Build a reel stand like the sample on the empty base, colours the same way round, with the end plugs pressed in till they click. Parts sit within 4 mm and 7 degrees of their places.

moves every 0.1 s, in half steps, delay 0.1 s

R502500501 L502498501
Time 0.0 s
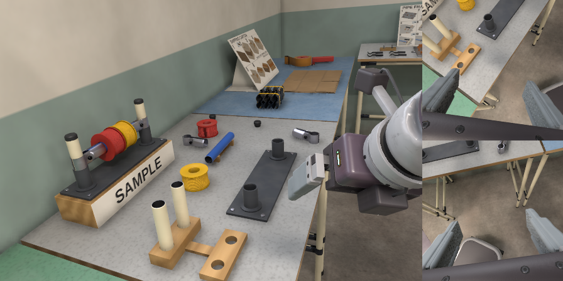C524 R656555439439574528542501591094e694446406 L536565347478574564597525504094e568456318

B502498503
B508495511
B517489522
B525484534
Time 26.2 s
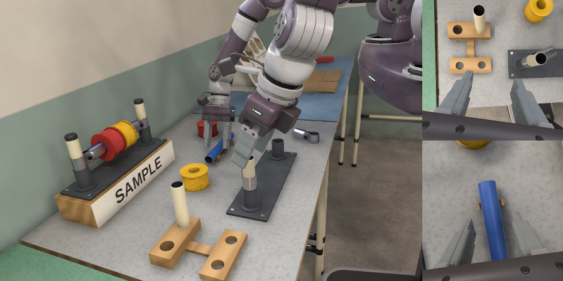C524 R494612486486593467408500540054e544504502 L511567384466591525558499581056e560452382

R502520501
hold
R502500501
R503498500
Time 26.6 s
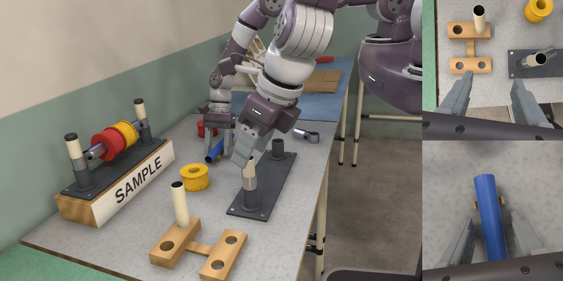C524 R494616486485593467409500540054e544506502 L511567384466591525558499581056e560452382

hold
hold
hold
R502498501500500500460
R502498501500500500460
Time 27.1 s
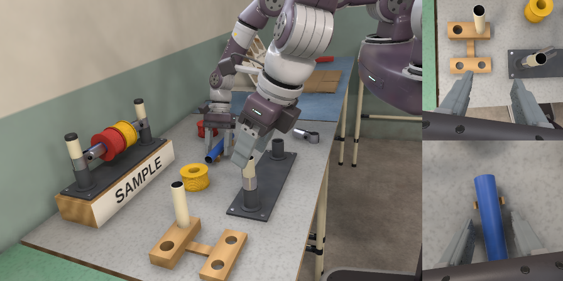C524 R494616486485593467409500540039e544506502 L511567384466591525558499581056e560452382

R502498501500500500461
hold
R503488500
R503468500
R503442490497494500500
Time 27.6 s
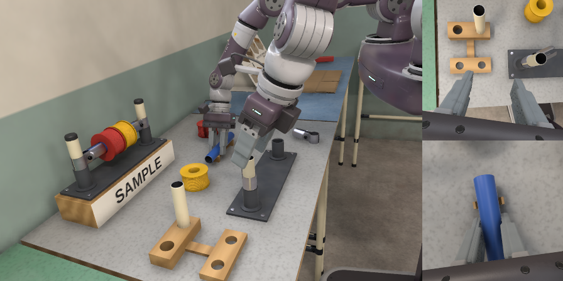C524 R494615485486593467409500540026e544504502 L511567384466591525558499581056e560452382

R503420471492486501500
R503412453489480501500
R503416440486476501500
R504430436486478501500
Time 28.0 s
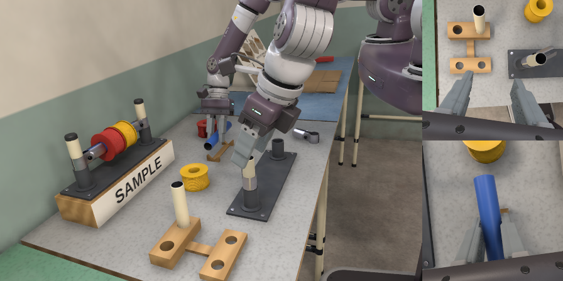C524 R494599478488591461405501531026e546492499 L512567384466591525558499581056e560452382

R503444434489480501500
R505460429489478501500
R505470413487476503500
R505484416486476504500
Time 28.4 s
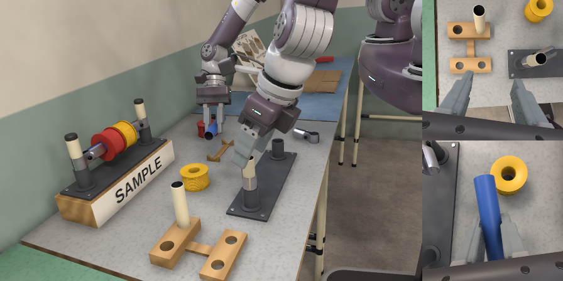C524 R494589464494588452401502516026e547490492 L511567384466591525558499581056e560452382

R503496434489480504500
R502502463492488504500
R503500487496494502500
R503498500
